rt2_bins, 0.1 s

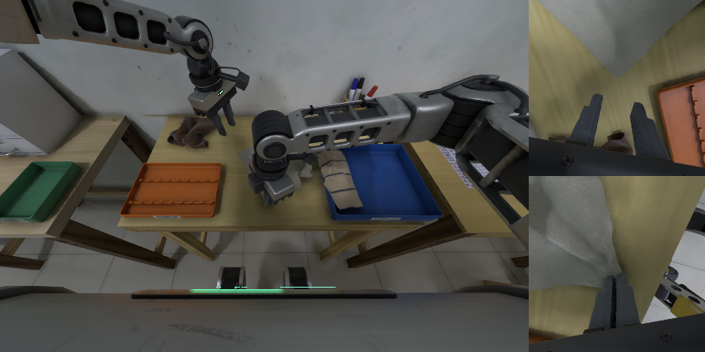R 319 -12 40, 0 0 -100, -87 -50 0, 2. L 506 106 109, 0 -14 -99, -86 50 -7, 34. Base. Head 0 56. Camera 111 0 446, 56 0 -83, 0 -100 0

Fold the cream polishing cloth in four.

0 128 128 128 128 128 128 255 128 127 127 129 129 135 170 128 128 128 128 128
